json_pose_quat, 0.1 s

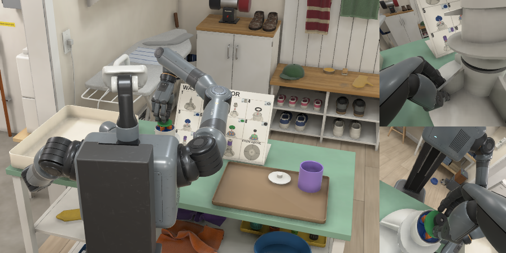R 569 -41 258, -1 0 -100, -93 36 1, 30, tips 17 24 123, 26 70 124, 6 70 124, -13 41 66. L 598 39 38, -15 -44 -88, -94 34 0, 0, tips 17 -39 123, 24 -54 124, 6 -55 124, -13 -55 120. Base. Camera -1220 -272 1161, 88 7 -46, 8 -100 1
{"right": {"position": [0.569, -0.041, 0.258], "rotation": [0.001, 0.565, -0.825, -0.003], "gripper": 0.030, "thumb": [0.017, 0.024, 0.123], "index": [0.026, 0.070, 0.124], "middle": [0.006, 0.070, 0.124], "ring": [-0.013, 0.041, 0.066]}, "left": {"position": [0.598, 0.039, 0.038], "rotation": [0.196, 0.557, -0.795, 0.140], "gripper": 0.000, "thumb": [0.017, -0.039, 0.123], "index": [0.024, -0.054, 0.124], "middle": [0.006, -0.055, 0.124], "ring": [-0.013, -0.055, 0.120]}, "base": [0.000, 0.000, 0.000]}

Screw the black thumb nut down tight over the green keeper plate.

{"right": {"position": [0.571, -0.041, 0.258], "rotation": [0.002, 0.559, -0.829, 0.000], "gripper": 0.025, "thumb": [0.017, 0.025, 0.123], "index": [0.026, 0.067, 0.124], "middle": [0.006, 0.066, 0.124]}, "left": {"position": [0.598, 0.039, 0.036], "rotation": [0.196, 0.558, -0.794, 0.138], "thumb": [0.025, -0.078, 0.099], "index": [0.022, -0.029, 0.111], "middle": [0.006, -0.042, 0.117], "ring": [-0.013, -0.049, 0.117]}}
